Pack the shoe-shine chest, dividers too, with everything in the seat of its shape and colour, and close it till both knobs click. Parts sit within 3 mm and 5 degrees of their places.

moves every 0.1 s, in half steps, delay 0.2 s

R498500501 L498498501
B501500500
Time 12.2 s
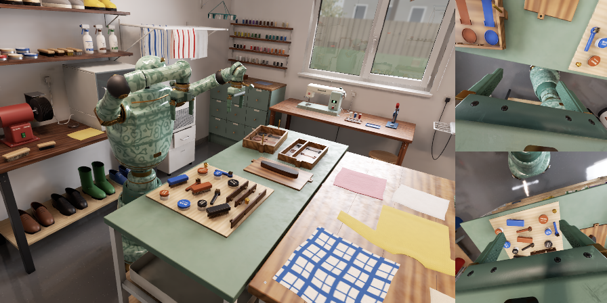C525 R454616583500600500559501581110e396574543 L520624652500600501442501419110e499590718

B503499500
B505498501
B508496501
B511495501
B514495501
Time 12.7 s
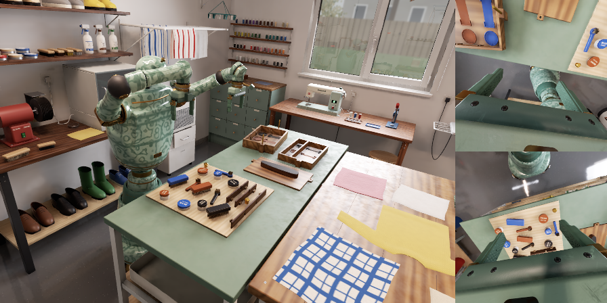C525 R455616582500600500559501581110e397574542 L521623651500600501442501418110e499590717

B516494501
B518493502
R499498498 L499500498 B520492502
B522491502
B523491502
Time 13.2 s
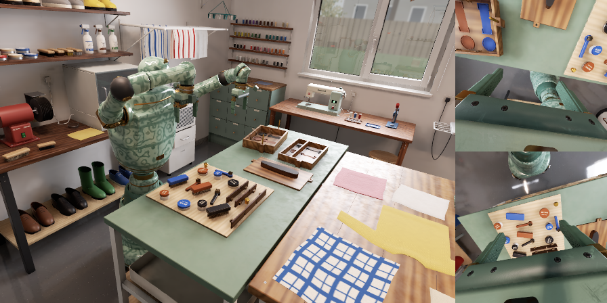C525 R461616574500600500558501581110e403574533 L527623643500600501443501418110e505590708

B525490502
B525490502
B525490502
B525490502
B526490502
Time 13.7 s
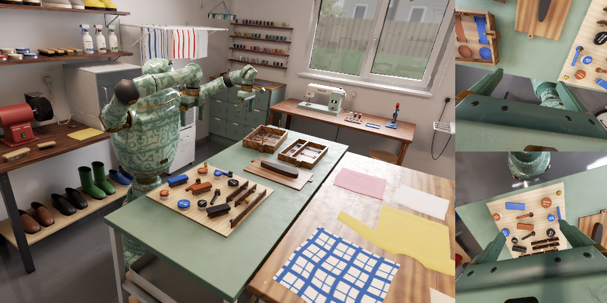C525 R469616562500600500558501582110e412574521 L535624632500600501443501418110e512590697

B525490502
B524490502
B523491502
B522491502
B520492502
